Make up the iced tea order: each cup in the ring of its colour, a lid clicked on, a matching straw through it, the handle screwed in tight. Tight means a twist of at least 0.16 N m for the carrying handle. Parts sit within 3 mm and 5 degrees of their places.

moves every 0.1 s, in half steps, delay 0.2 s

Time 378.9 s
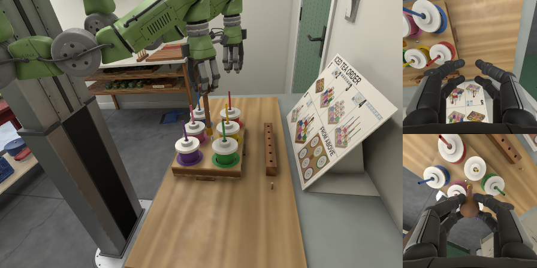C533 R494563410499600500548500412013t519486646i518514646m482516646r482484646e424522384 L522568463500600500537500593018t518517647i518483647m482483647r482518647e449530468

R502520523
R500516515
R498512505
R497506499
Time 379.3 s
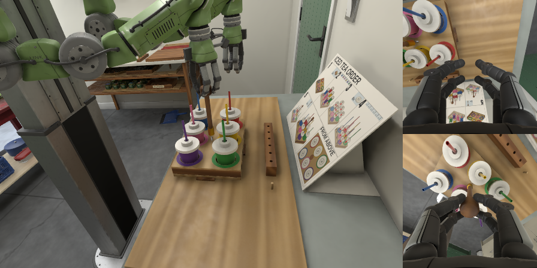C533 R495567415500600500548500412012t519486646i518514646m482516646r482483646e426525386 L522568464500600500537500593018t518517647i518483647m482483647r482518647e449530468

L497498497
hold
R497498499
hold
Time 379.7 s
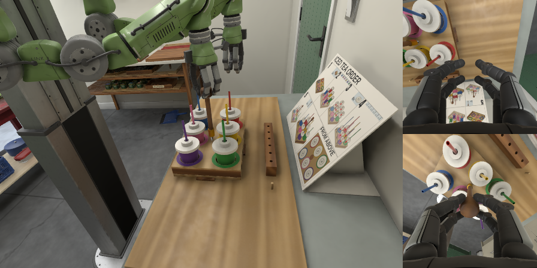C533 R495569416500600500548500412012t519486646i518514646m482516646r482483646e426526386 L522568463500600500537500593018t518517647i518483647m482483647r482518647e449530468

hold
R497500499
R497502499i501488495m501486494r501515494
R497504497i501488495m501486494r501515494
R497504499i501487495m501486495r501515494
R497504499i501488495m501487495r501515494
R497504499i501488495m501487495r501515494e500494500
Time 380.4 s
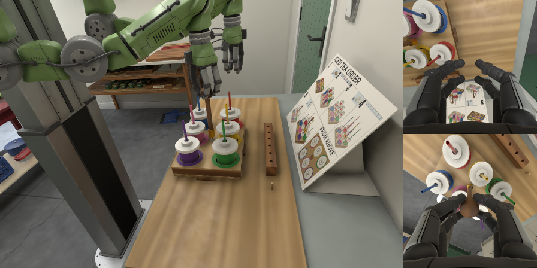C533 R495569416500600500548500412012t519486646i518514646m482516646r482483646e426526386 L522568463500600500537500593018t518517647i518483647m482483647r482518647e449530468

R497506499i501488495m501486495r501515494e499494498
R497508499i501488495m501486495r501515494
R497510499i501488495m501486495r501515494 L497500499
R497506499i501488495m501486495r501515494 Le498474501
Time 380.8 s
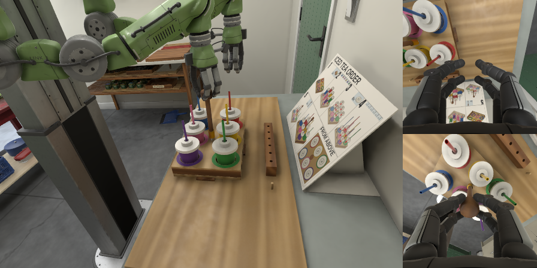C533 R495570416500600500548500412012t519486646i518514646m482516646r482483646e425526386 L522568463500600500537500593018t518517647i518483647m482483647r482518647e449529468

R497504499i501488495m501486494r501515494
Ri501487495m501486494r501515494
Ri501487495m501486494r501514494
Ri501487495m501486495r501514494
